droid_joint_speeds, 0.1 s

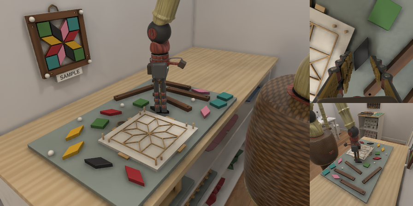R joints -5 28 26 104 1 22 -27, 534 49 50, -1 0 -100, 52 -85 -1, 41. Torso joints 292. Base. Camera 17 668 477, 59 -66 -46, -76 -65 -4

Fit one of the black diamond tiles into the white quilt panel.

[0.00, 0.00, 0.01, 0.01, 0.00, -0.03, 0.00, 0.69, 0.000, 0.000, 0.000, 0.00]
